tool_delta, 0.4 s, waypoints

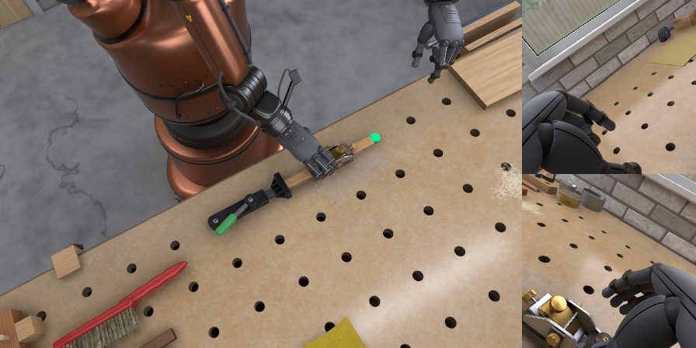R 59 763 390, 44 90 8, 51 -18 -84, 53, tips 12 6 104, 18 72 106, 3 72 105, -11 72 102. L 246 642 497, -24 90 -36, -33 27 90, 26, tips 12 -13 104, 13 -66 105, 5 -37 62, -8 -34 56. Camera 826, -8 90 42, 100 9 0

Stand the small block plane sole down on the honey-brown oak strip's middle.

R477500401500500500499t500500500i500500500m500500500r500500500 L500500500500500500501t500500500i500499500m500500499r500500500
